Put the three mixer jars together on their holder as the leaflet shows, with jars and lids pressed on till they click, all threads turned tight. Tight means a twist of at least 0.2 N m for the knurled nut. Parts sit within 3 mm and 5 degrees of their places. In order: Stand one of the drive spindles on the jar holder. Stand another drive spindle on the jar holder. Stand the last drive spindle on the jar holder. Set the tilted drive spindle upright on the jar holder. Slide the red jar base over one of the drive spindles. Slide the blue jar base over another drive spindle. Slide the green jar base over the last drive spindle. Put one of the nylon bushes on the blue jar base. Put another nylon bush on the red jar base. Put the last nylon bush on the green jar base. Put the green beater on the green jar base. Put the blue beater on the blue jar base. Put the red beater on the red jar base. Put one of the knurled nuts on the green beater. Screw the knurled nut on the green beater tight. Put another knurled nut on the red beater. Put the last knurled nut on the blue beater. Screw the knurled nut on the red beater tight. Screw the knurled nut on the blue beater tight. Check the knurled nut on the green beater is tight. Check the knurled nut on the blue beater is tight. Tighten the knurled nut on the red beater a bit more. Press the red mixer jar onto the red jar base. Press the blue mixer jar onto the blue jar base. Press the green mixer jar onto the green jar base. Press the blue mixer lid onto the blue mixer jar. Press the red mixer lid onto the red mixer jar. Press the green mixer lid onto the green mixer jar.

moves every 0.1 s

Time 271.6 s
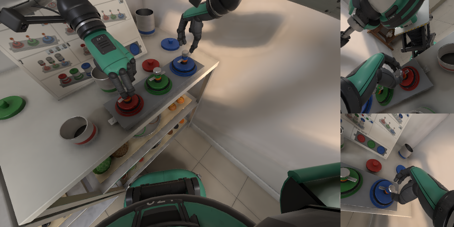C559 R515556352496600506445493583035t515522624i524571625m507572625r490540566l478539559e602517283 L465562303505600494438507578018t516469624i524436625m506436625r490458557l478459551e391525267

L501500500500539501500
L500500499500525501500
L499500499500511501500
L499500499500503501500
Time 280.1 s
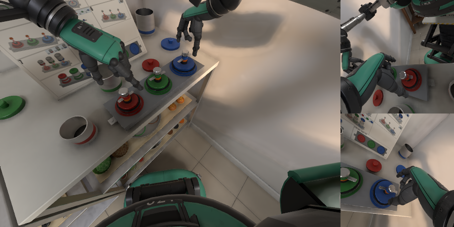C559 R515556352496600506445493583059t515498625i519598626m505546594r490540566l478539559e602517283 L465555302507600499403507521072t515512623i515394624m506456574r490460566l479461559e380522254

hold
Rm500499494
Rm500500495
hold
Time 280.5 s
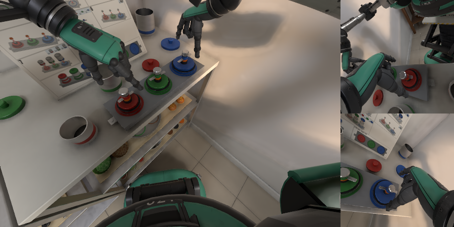C559 R515556352496600506445493583071t515488623i515605623m506543577r490540566l478539559e602517283 L465555302507600499403507521072t515512623i515394624m506456574r490460566l479461559e380522254

hold
hold
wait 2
R492501495498496503500t500502501i500492502 L502491502500495501500t500493502i500502501
R485502490494490507500t500507501i500485502 L505483504500489501500t500487502i500507502
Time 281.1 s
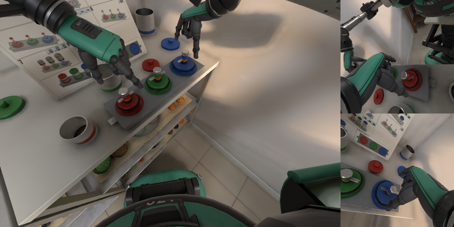C559 R512556350493600503442493581068t515489623i515601625m506543574r490540566l478539559e602517283 L465553303506600499402506516068t515509624i515396624m506456574r490460566l479461559e380521254

R482503489489483510500t500512501i500483501 L510484508500481501500t500485501i500511501e500487498
R482503490486479513500t500513501i500487500 L514490513500474501500t500489500i500512501
R481503491484477514500i500495500 L518496518500471502500t500491500i500511500
R480503491482476513500i500495500 L521500521500470502500t500489500i500512500
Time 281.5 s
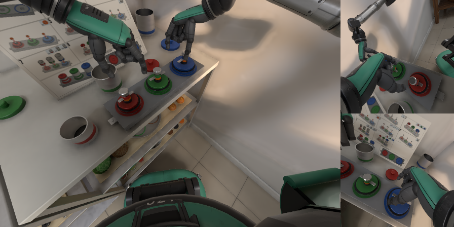C559 R504557345479595478421496561046t516504626i515585625m506543574r490540566l478539559e598522286 L471550309504600501402504479045t515493625i515411626m506456574r490460566l479461559e381517254

R480503491480476511500t500503498 L523501522500470501500t500487500i500511500
R479504490480475510500t500508499 L523501522500470501500i500511500e514481514
R478504490479475508500t500505500i501492500 L522501522500469501500t500491500i499511500
R478505490479476506500t499500500i500499500 L522501522500469501500t500496499i500507499m500500499
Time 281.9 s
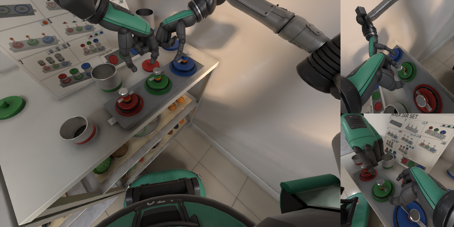C559 R496558341480583447406498534038t515509624i515580625m506543574r490540566l478539559e582529296 L480550318501600501418502444027t515482625i515424626m506456574r490460566l479461559e387509260

R479506491479478503500t499500500 L521502520499472501500t500502500i500502500m500501500
R481507492481480502500t500503500 L518504518499475501500t500498500i500502500m500500501
R486510494486484501500 L512508513500482501500t501491498i501510498m500500499r500500499
R492513496491490500500i500501500 L507512507500489501500t500498500i500502500m500499500r500500501
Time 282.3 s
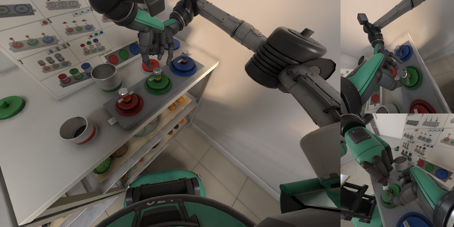C559 R488562336497563423400499503036t515511625i515581625m506543574r490540566l478539559e557533302 L488553325500600500444500417016t515475624i516432624m506457573r490460566l479461559e396504268

R497511498496495499500 L503511502t500495499i500505499r499500500
R500507500 L501507500t499503501i499496501m500500501r500500501
R500503500 L500503499501500500500
hold
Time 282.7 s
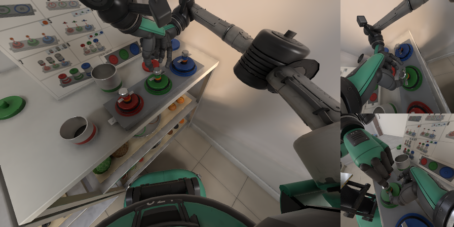C559 R488564336499562421400500501036t515512625i515582625m506543574r490540566l478539559e550534302 L488556326499600500446500416020t515477624i515429625m506456574r490460566l479461559e397505269

Lt500501500
hold
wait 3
R501504497 L501502501t500497500i500503500r500500499
R502508493 L502506502499501499500t501492499i501508499m500500498r500500498l500500499e501499501
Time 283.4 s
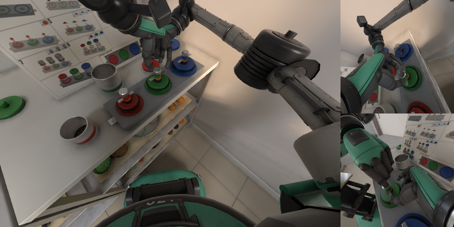C559 R488565336499562421400500501036t515512625i515582625m506543574r490540566l478539559e551535302 L488556326499600501446500416020t515477624i515429625m506456574r490460566l479461559e397505269

R502511489 L502510501t500497500i500503500m500500499r500500499l500500501e501503502
R501510486e522506498 L501510500500501500500t500502500i500498500m500500501r500500501l500500501e500504501
R500509486 L500510499r500500501
R500507488 L499507500m500500501
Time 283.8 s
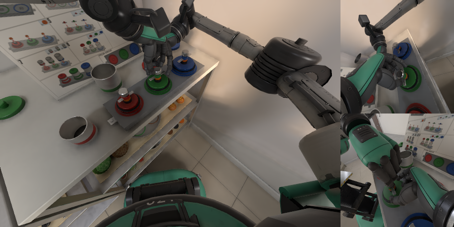C559 R488569330499562421400500501036t515512625i515582625m506543574r490540566l478539559e559537301 L489560326500600500445500417017t515476624i516431625m506457574r490460566l479461560e398506270

R500506491 L500505500
R500502495 L500502500
hold
R500500499
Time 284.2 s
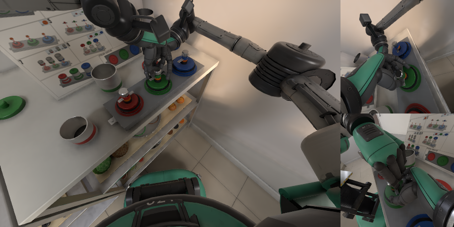C559 R488571328499562421400500501036t515512625i515582625m506543574r490540566l478539559e562539301 L488561326500600500445500417018t515477624i515430625m506457574r490460566l479461560e397507270

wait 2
R500501500
R500503500
R500505499i499500501
R500506499
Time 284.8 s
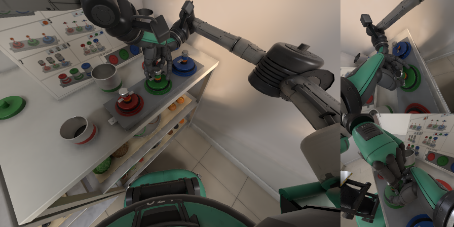C559 R488571328499562421400499501036t516512625i516581626m506543574r490540566l478539559e562539301 L488561326500600500445500417018t515477624i515430625m506457574r490460566l479461560e397507270

R500507499t499500500
hold
Ri497501500
Ri496501499
R501506498500500498500t498500500
Ri496502499
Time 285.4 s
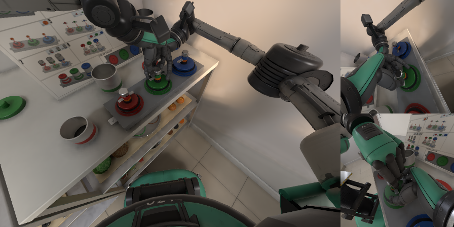C559 R488571328498562421400498501036t516511625i516581626m506543574r490540566l478539559e562540301 L488562326500600500445500417018t515477624i515430625m506457574r490460566l479461560e397507270

Rt497501499
R500507499i496501500 Lt500497500i499502500
R500508499 Lt500495500i499504500
Lt500495500i500504500
Ri495501500 Lt500496500i500505500
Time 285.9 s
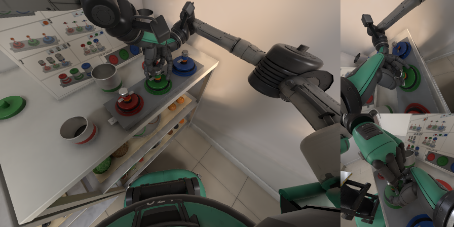C559 R488571328498561421400498501036t516511624i516582625m506543574r490540566l478539559e562540301 L488561326500600500445500417013t515473624i515433625m506457574r490460566l479461560e397507270

L499500501500502500500t500501500i500503500
Rt497501501 L499500501501508499500t501487496i502513496m500500499r500500499l500500499
L499500501500514499500t503473491i505526490m500500497r500500497l501500497
Ri495502499 L499500501500517500500t504464484i507535483
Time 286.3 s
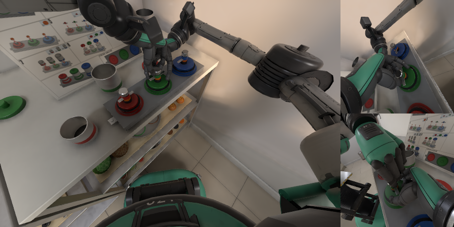C559 R488571328497561421400498501036t515512625i515581626m506543574r490540566l478539559e562540301 L488561326501600500436501423010t516471624i516435625m506457573r490460565l479461559e396509270

L500500501500519500500t502468487i505531486m500500497r500500497l501499497
L500500502500520500500t501467485i504533484m500500497r500500497l501500497
R500508500 L499500502500520500500t501466484i507534483m500500497r500500497l500500498e500508502
Ri496502500 L499500502500519500500t499466484m500500497r500500497l500500498
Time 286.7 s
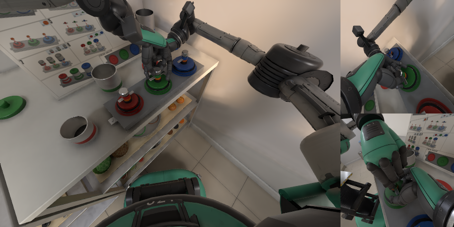C559 R488571328498561421400498501036t515511625i515582625m506543574r490540566l478539559e562540301 L488562326500600500417500444008t521469624i515435625m507457569r490460561l479461555e395512270

Rt497501499 L500500502500519500500t497467485i507535483m500500497r500500497l500500498
L500500501500520500500
L500500501500520500500t495467485m500500497r500499498l500499498
L500500502500520500500
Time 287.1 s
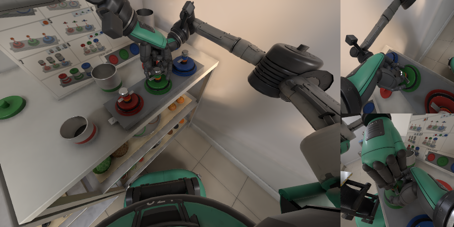C559 R488571328498561421400498501036t515511624i515581625m506543574r490540566l478539559e562540301 L488562326500600500405500469008t522469624i515436625m507456566r491460558l479460553e397517272

Rt497502500 L500500502500518500500e507505506
L500500501500512500500t494467485m500499498r499499499l500499499
Ri496503500
L500500500500501500500t493467484r499499499l500499499
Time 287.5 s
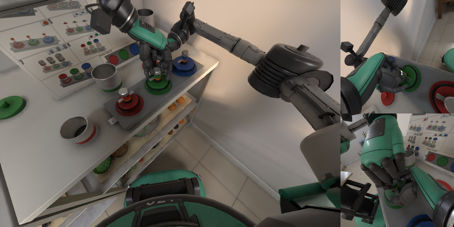C559 R488571328498561421400498501036t515511624i515581625m506543574r490540566l478539559e562540301 L488562326500600500401500486009t522469624i515436625m507456563r490459557l478459551e399518274

hold
hold
L500500501500488500500t495482494i503519493
L500500500500477500500t500500501i500501500
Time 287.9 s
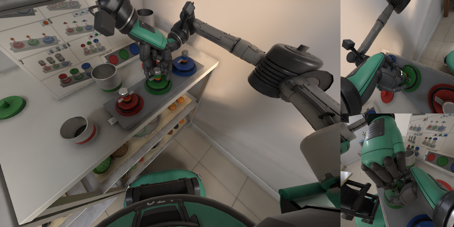C559 R488571328498561421400498501036t515511624i515581625m506543574r490540566l478539559e562540301 L488562326500600500403500474010t521470624i515435625m507455563r490458556l478458551e398518273

Rt496502500 L500499500500482499500t500501500i500499500
Li500499500
Lt501501499i500498500
Lt501501500i500498500
Ri496503501 Lt498507500i500494500m500501504r500500503l500500502
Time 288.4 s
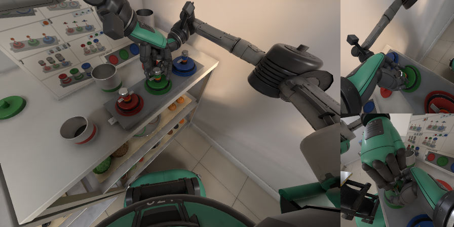C559 R488571328498561421400498501036t515512625i515582625m506543574r490540566l478539559e562540301 L488561326501600501407501464014t522473624i515433625m507455563r490458556l478458551e396516272

Lt495506500i500496500m500502507r500501504l500501503
Lt495504500m500501508r501503505l501502506
Ri496504499 Lt496501500m500500506r500501506l500501504
Rt499508499i499497499 L499501502m500499504l500500503
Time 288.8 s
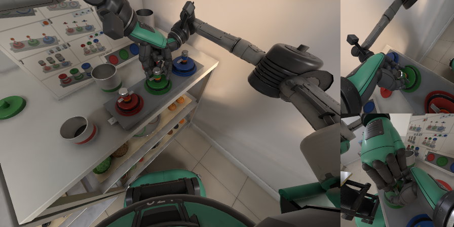C559 R488571328497561421400498501036t515512625i515581626m506543574r490540566l478539559e562540301 L488561326501600501407501464021t517479624i515428625m507457571r490461562l478460556e396516272

Rt501519497i501485497m501500497r500500497l501500498 Lr500499503l500500502
Rt502526495i502478496 Lm499500502r500500502
Rt500519497i500485498m500500497r500500497l501501497 L499501501
Rt499513499i499498500m500500497r500500497 Lm500500501r500500501l501500501
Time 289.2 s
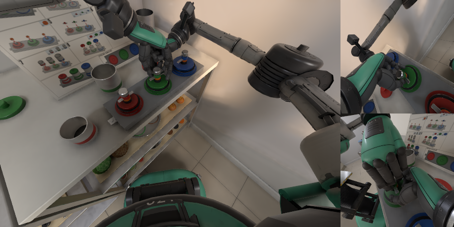C559 R489572328498561421400499501027t517514624i517569624m506543571r490540563l479539557e561540301 L488562326501600501407501464021t516479624i515428625m506457574r490460566l478460558e396516271

Rt499508499i498506501m500500497l501500498
R499505499t499507499i498507501l500500499 L499499500l500501501
R500501499t499501500i498511502m500500502r500500501l501500501 L500496500l500501501
R500499499t498495500i497515501m500500505r500501504l500500503 L500493501
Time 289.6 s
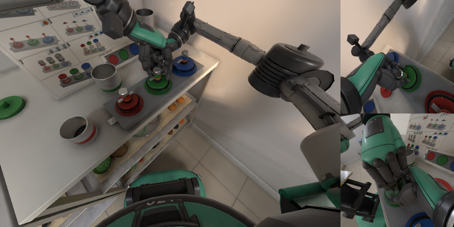C559 R489571328499561421400499501028t516515624i517571625m506543569r490540561l479540555e562539301 L488561326501600501407501464021t516479624i515428625m506457574r490460566l478461560e396516271

R500499499500500499500t499492500i498515501m500500505r500500504 L499490501
Rt499493500i498512500r500500502 L499489500
R500501500i499509500r500500502l500500502 L500489499
Ri499507499 L501491500e502492500
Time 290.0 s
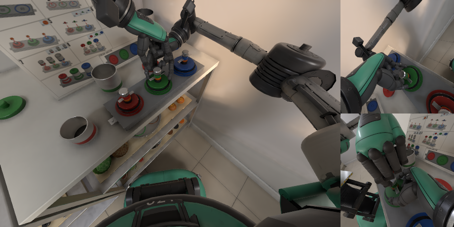C559 R489571328499562421400500501043t515508624i515587626m506543574r490540565l479540559e562539300 L488556326501600501407501464021t516479624i515428625m506457574r490460566l479461560e396514271

Ri499501500 L500494500e501495500
R500499500 L500497500e500499500
R500498502i500498500
R500496505i500497500
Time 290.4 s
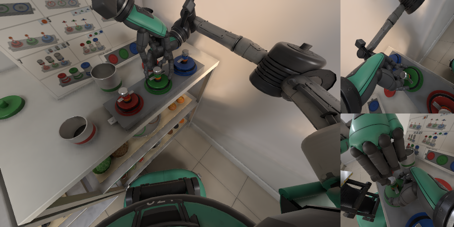C559 R489570328499561421400500501044t515507624i515589625m506543574r490540566l479540560e562539300 L488554326501600501407501464021t516479624i515428625m506457574r490460566l479461560e397512271

R500494508
R500492511
R500490513
R500489514
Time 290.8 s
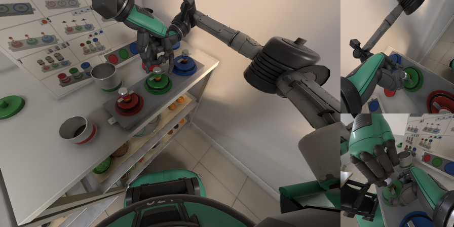C559 R489567333499561421400500501043t515507624i515587625m506543574r490540566l479540560e557537301 L488554326501600501407501464021t516479624i515428625m506457574r490460566l479461560e397512271

R499490512
R499493507
hold
hold
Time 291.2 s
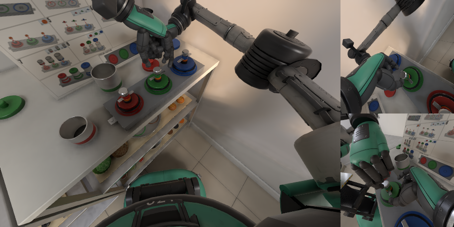C559 R489564336499561421400500501043t515507624i515587625m506543574r490540566l479540560e551534302 L488555326501600501407501464021t516479624i515428625m506457574r490460566l479461560e397512271

R501500500
hold
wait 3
L501499499
hold
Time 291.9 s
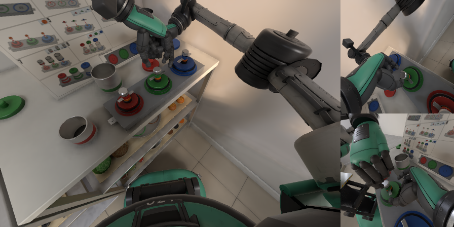C559 R489564336499562421400500501043t515507624i515587625m506543574r490540566l479540560e551534302 L488555326501600500407501464021t516479624i515428625m506457574r490460566l479461560e397512271

L500499499
hold
hold
R502488501500504500500t500498500i500502500
R505477502499509500500 Lt500496499i501505499m500500499r500500499l500500499
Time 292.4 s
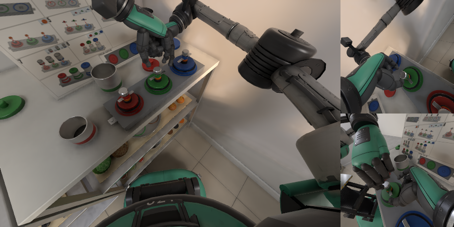C559 R489563336498561421400501503044t515507624i515587625m506543574r490540566l479540560e553534302 L489554326501600501407501464021t516479624i515428625m506457574r490460566l479461560e397512271

R511473503498518500500e550494496 Lt499499500i500501500m500499500r500499500l501500500
R517476505497526500500 Lt499496500i500503500
R523481507496531501500 Lt500501501i500498501m500500501
R527487509496532502500 Li500498500
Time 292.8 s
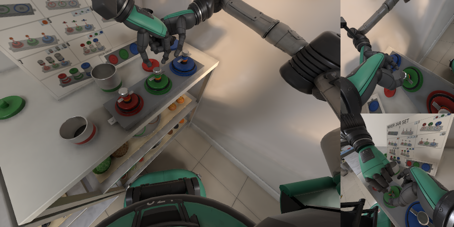C559 R496552339467558426409501542046t515505624i515588625m506543574r490540566l479540560e576533298 L488555326501600501407501464018t515476624i515430626m507456574r490459566l479461560e397512271

R531491510497532502500 Lt500502500
R534494511497531503500e555498467 L500498500
R535496511498531503500 L503490501500496500500
R534497511498531503500 L506482505500491500500
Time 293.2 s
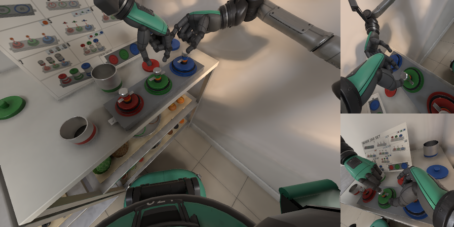C559 R509550345435554447437500578046t515505624i515588625m506543574r490540566l479540560e600533284 L489552327501600500408501460020t515478624i515428625m507457575r490459566l479461560e397512271

R532500510498531503500 L514485514500485501500
R529504509498531503500 L521492522500479501500
R525509508499531503500 L527499528500475500500
R521512506499530503500 L529501530500474500500e536480515
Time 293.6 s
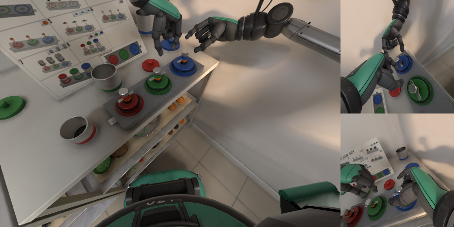C559 R520552350415550481478500598046t515505624i515588625m506543574r490540566l479540560e614531268 L498549336500600500425500434020t515478624i515428625m507457575r490459566l479461560e406505276

R514514503500524503500 L526502526500478500500
R508513501500518502500 L521501521501482500500
R504513501500515502500e505492491 L517502519501484500500
R503514501500513502500 L516502519501485500500
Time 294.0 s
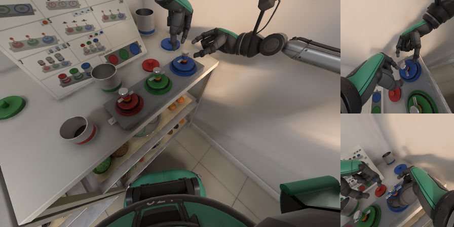C559 R523558351412547504504500600046t515505624i515588625m506543574r490540566l479540560e618528260 L507550346500600500445500417020t515478624i515428625m507457575r490459566l479461560e420500280

R503517500500509501500 L518503520501484500500
R502518500500506500500 L518505518501485500500
R501513500 L513509512500490500500
R500507500 L506512506500495500500
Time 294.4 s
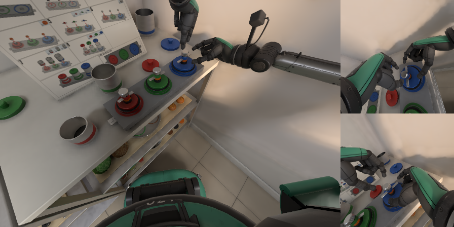C559 R524564351412546510511500599046t515505624i515588625m506543574r490540566l479540560e618529259 L513553352500600499461499408020t515478624i515428625m507457575r490459566l479461560e431500283

R500502500500500500500 L501509502
L500506500501499500500
hold
hold
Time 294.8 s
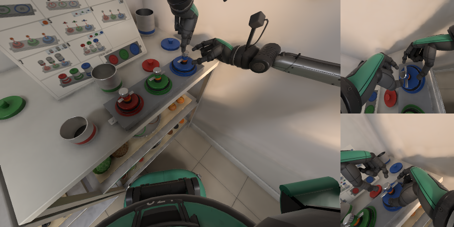C559 R524565351412546510511500599046t515505624i515588625m506543574r490540566l479540560e619529259 L514555352500600500462500408020t515478624i515428625m507457575r490459566l479461560e432501284

hold
hold
R497504499 L500503499499502500500t500499500i500501500
R493508499500500501500 L501507499499503500500t500496500i500503500m500500499
R489511499 L501510500t501488498i501511498m500500497r500500498l500500498
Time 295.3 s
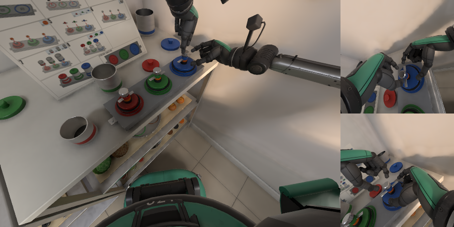C559 R522566351412546510511500599046t515505624i515588625m506543574r490540566l479540560e618530260 L514557352500600499460499408019t515476624i515429625m507457574r490459566l479461560e432502284

R487511501 L501511500t500498500i500502500m499500500r500501500l499500500
R486510501 L500510500t500503501i499498501m500500501e501500500
R488507501 L500508500i499495501r500500501l500500501
R492504501 L500504500
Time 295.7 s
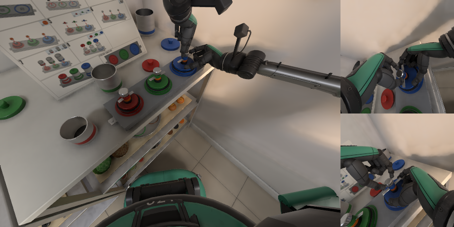C559 R517571352411545510511500599046t515505624i515589625m506543574r490540566l479540560e616534264 L514561352500600499459499409016t515475625i515431626m506457574r490460566l478461560e432503284

R495503500 L500502499
hold
hold
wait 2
R499503500
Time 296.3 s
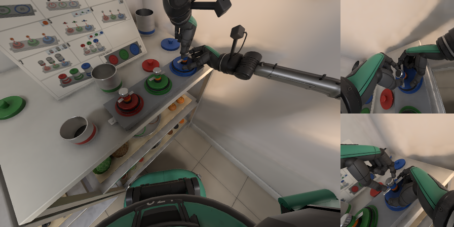C559 R516571352411545510511500599046t515505624i515589625m506543574r490540566l479540560e616535264 L514562352500600499459499409018t515476625i515430625m507457574r490460566l479461560e432503284

R499505500
R500507500
R500508500t499500500i500499500
hold
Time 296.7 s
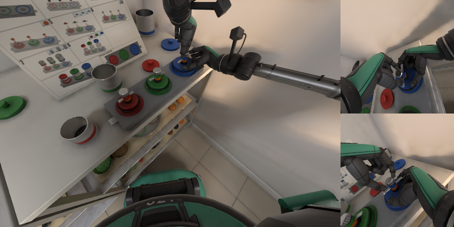C559 R516572352411545510511499599046t516505624i515589625m506543574r490540566l479540560e615535265 L514562352500600500459500409018t515476625i515430625m507457574r490460566l479461560e432503285

hold
Rt498500500 L500501502t500495500i500503500
R499508500t497500500r500499500 L501501502501500500500t500493500i500505500
Lt500493499
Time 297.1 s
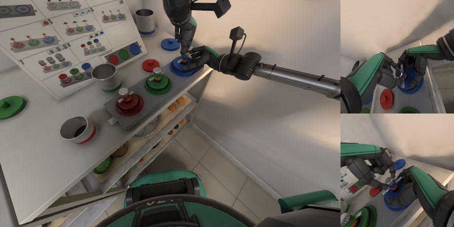C559 R516572352412546510511498599046t517505624i515588625m506543574r490540566l479540560e615535265 L514562353500600500459500409013t515472625i515433626m507457574r490460566l479461560e433504285

Rt496500500 L500500501500501500500t500499499i500505500
L500500501500507500500t501491497i501507498
Rt495501500 L500500501500513500500t502477493i503521493m500500497r500500497l500500498
L499500501500517500500t504464485i506532485l501500497
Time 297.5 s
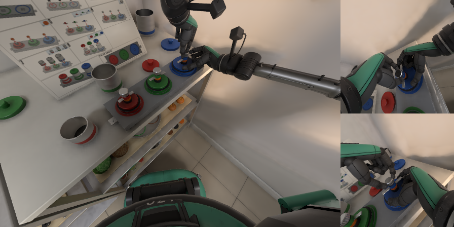C559 R516572352412546510511499599046t517505624i515588625m506543574r490540565l479540560e615535265 L514562352500600500451500413010t515471624i515435625m507457574r490460566l478461559e431505285

Rr500500501 L500499501500518500500t504462483i507534483m500500497r500500497
Rt494501500 L500499501500518500500i507535483m500500497r500500497l501499497
Rt494501499 L501499501500518499500m500500497r500500497
Rt493501499r501500501 L501500501500519499500t500463483m500500497r500500497l500500498
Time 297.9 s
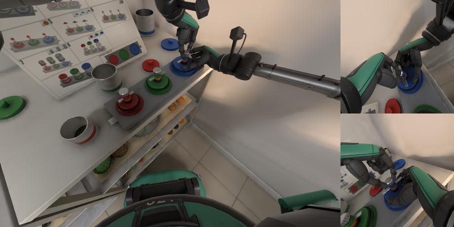C559 R516572352412546510511499599046t517505624i515588625m506543574r490540566l479540560e615535265 L514562353500600500428500431009t519470624i515436625m507456569r490460561l479460555e429511286

L501500501500519500500m500500497r500500497l500500498e501511502
L501500500500519500500
L501500500500519500500t498465484i506533484m500500497r500499497l500499498
Rt494501500 L501500500500519500500
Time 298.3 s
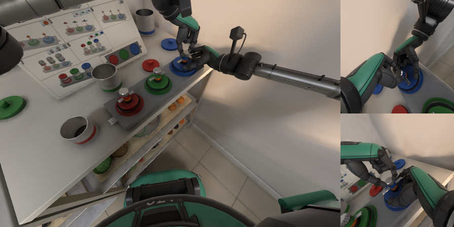C559 R516572352412546510511499599046t516505624i515588625m506543574r490540566l479540560e615535265 L514562353500600500412500453009t519470624i515435625m507456565r490459558l479460553e429516287

Ri499500500 L501500500500517500500t497467485i506532485m500500497l500499498
Rt495501500 L501500500500511500500m500499498r499499499
Ll500499499
Rr500500502 Lt496467485r499498499
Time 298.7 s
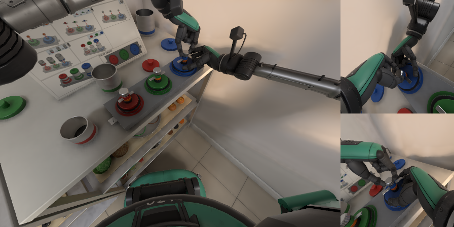C559 R516572352412546510511499599046t516505624i515588625m506543574r490540566l479540560e616535265 L514562353501600501407501464009t519470624i515435625m507455563r490458556l478459551e431519288

Rt496500500
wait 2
L501500500500488500500t497482494i503518494
Rt496500500i499499500 L500500500500477500500t500499500i500501500e489483496
Rt497500500 L500500500500482499500t500501500i500499500
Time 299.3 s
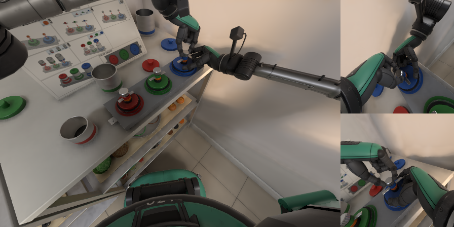C559 R516572352412546510511499599046t517505625i515588625m506543574r490540566l479540560e616535265 L514562353500600501414501450011t518471625i515435625m507455563r490457556l478458551e429516287

Lt501501500i500498500
Lt501501500i500498500
R499509500 Lt501502500i500498500
Lt499507500i500495500m500501504r500502504l500501503
